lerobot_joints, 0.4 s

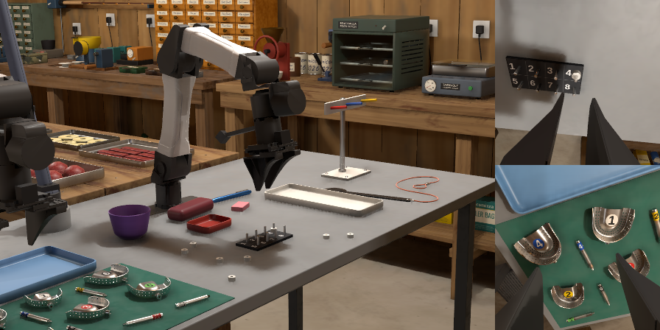R joints 0 22 78 77 89 0, 399 -295 119, 5 2 -100, -2 100 2, 75. L joints -3 9 97 63 89 -2, 380 314 105, 20 0 -98, -2 100 -1, 27. Camera 1638 -897 549, -71 66 -22, 68 73 -2
{"right_j1.pos": 0.5, "right_j2.pos": 21.9, "right_j3.pos": 77.8, "right_j4.pos": 77.4, "right_j5.pos": 89.1, "right_j6.pos": -0.4, "right_grip.pos": 100, "left_j1.pos": -2.8, "left_j2.pos": 9.5, "left_j3.pos": 96.7, "left_j4.pos": 62.6, "left_j5.pos": 89.2, "left_j6.pos": -1.8, "left_grip.pos": 36}

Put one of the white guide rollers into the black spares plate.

{"done": true}
